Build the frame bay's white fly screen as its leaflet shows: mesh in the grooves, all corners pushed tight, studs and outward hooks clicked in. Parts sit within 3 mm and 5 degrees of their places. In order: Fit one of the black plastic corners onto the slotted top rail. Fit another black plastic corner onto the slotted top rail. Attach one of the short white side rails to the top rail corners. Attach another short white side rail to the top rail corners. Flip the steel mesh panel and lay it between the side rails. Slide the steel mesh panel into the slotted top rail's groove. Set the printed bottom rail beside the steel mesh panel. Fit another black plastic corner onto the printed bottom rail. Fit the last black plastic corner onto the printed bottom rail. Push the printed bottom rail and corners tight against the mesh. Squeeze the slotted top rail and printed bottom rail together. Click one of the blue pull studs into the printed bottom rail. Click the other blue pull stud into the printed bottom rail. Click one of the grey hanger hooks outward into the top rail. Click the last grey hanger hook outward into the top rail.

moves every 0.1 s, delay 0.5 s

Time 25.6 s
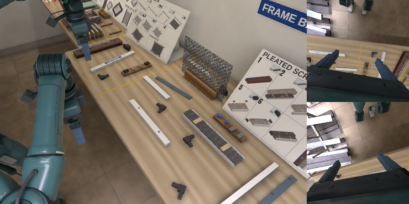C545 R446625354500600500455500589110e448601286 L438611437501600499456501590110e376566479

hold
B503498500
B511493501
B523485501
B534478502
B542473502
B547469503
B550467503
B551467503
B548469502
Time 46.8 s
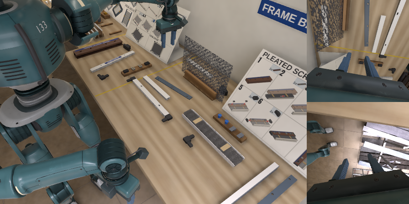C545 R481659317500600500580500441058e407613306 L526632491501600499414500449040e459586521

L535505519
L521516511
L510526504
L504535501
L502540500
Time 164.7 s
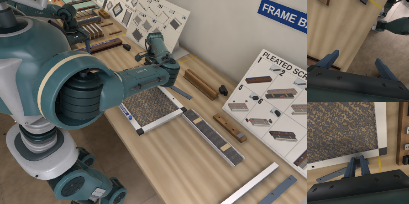C545 R506672470500600500447500585015e514606397 L414648484500600500432500427110e339588487

hold
hold
R500504500
R500502500
R500499500
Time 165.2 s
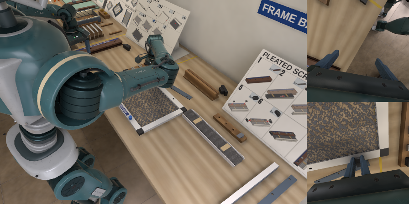C545 R507674471500600500447500585015e513607397 L414648484500600500432500427110e339588487

R500498500
R500497500
hold
hold
R500499500500500500500
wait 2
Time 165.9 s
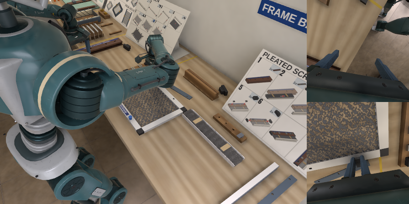C545 R507674471500600500447500585015e513607397 L414648484500600500432500427110e339588487

hold
R499500499
R499501499
R499501499500500500514
R499500499500500500511
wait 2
R500499500
R500492500
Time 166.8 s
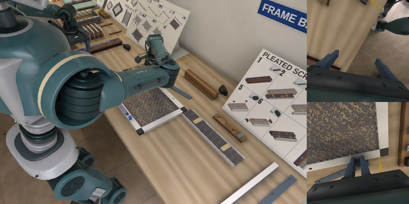C545 R506674470500600500447499585015e514607396 L414648484500600500432500427110e339588487

R500484500500501500504
R502473499500502500500
R505466495500505500500
R516472485500516500500
R527485474500527501500
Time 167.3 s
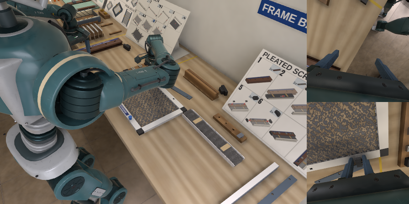C545 R506674470500600500447500585026e514607396 L414648484500600500432500427110e339588487

R536495464500537501500
R541500458500543501500
R544501456500546501500e525506454
R544500457500546501500e520506455
R544500457500546500500
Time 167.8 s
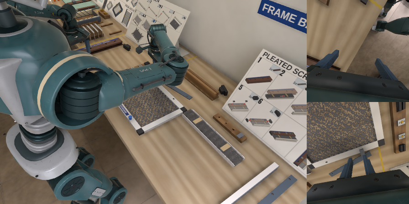C545 R513659464500600501468499595030e523601389 L414648484500600500432500427110e339588487

R544500456500546500500
R544501456500546501500
R544501456500545501500
R545500457500545500500
R544500456499546500500
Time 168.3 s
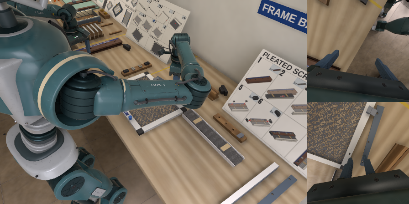C545 R535659441499600501549499587030e534603365 L414648484500600500432500427110e339588487

R544500456499546501500
R544500456500546501500
R544500456500546500500
R544500457500545500500
R543500458499544500500
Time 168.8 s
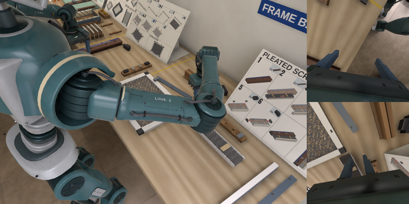C545 R558659416499600501598500521030e538602343 L414648484500600500432500427110e339588487

R541502460499541500500
R531509468499532500500
R520516479500522499500
R510517491500511499500
R504515497
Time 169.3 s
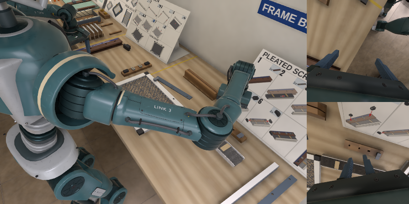C545 R582659392499600501580502440030e538600331 L414648484500600500432500427110e339588487

R500509500
hold
hold
R500500500
hold
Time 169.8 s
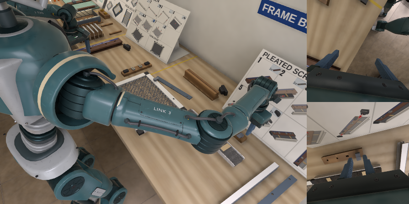C545 R591666382499600501553502415030e537601331 L414648484500600500432500427110e339588487

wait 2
R500503501
R500507501
R500512501
R500514500
R500512500
R500508500
R500504500
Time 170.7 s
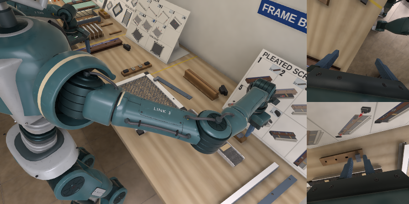C545 R591668383499600501554501416030e537602332 L414648484500600500432500427110e339588487

hold
R500500500
R500500500499500500470
hold
hold
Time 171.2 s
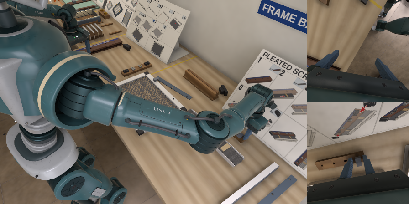C545 R591674383499600501554501416030e537604333 L414648484500600500432500427110e339588487

hold
hold
hold
hold
hold
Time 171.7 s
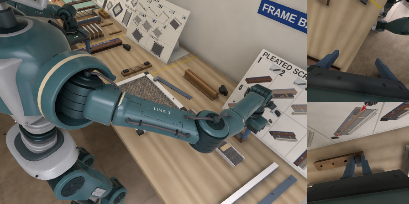C545 R591674383499600500554501416016e537604333 L414648484500600500432500427110e339588487

R500493500
R500484501500499500500
R497476503500495500500
R492474506500489501500
R484482513500478501500
R477492519500468501500
R472499523500461500500
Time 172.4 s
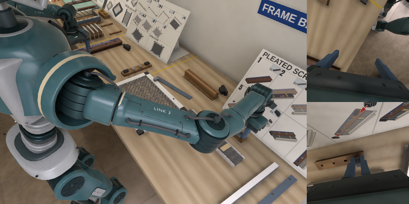C545 R591671383499600500554501416015e537603333 L414648484500600500432500427110e339588487

R470500525500457501500
R469501525500456501500
R469500526500456501500
R469500525500457501500
R468500525500456501500
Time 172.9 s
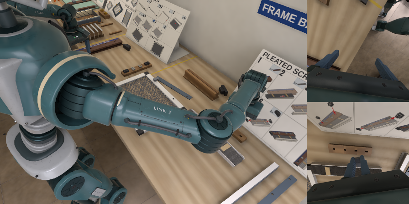C545 R582663391499600500586501449015e537601331 L414648484500600500432500427110e339588487

R469500525500456500500
R469500526501456500500
R469500526500457501500
R469500526500457501500
R469500525500456500500
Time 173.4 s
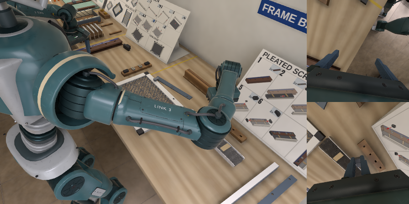C545 R566663404499600499596502529015e537602335 L414648484500600500432500427110e339588487

R469500525501456500500
R470500525501456500500
R469500525500456500500
R469500525500457500500
R471501524500459500500
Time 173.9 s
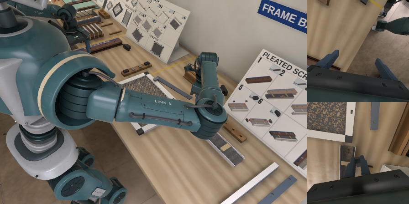C545 R549663419499600499544501590015e537603345 L414648484500600500432500427110e339588487

R477507519500467500500
R485513513500477500500
R492516507501488501500
R497514502
R500508500500500500500
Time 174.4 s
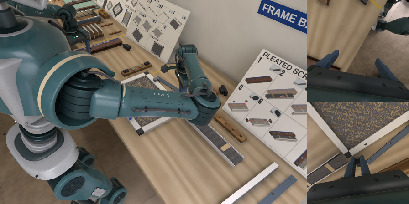C545 R535663431500600500473500596015e536604354 L414648484500600500432500427110e339588487

hold
R500500500
hold
hold
hold
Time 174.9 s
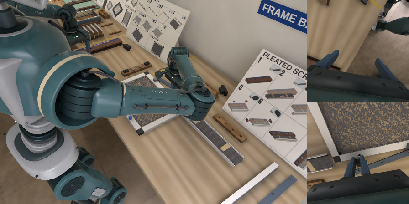C545 R529669436499600500446499584015e534607361 L414648484500600500432500427110e339588487

hold
R499501500
R499503501500499499500
R498505502
R498505502
R498505501
R499505501
R500506500
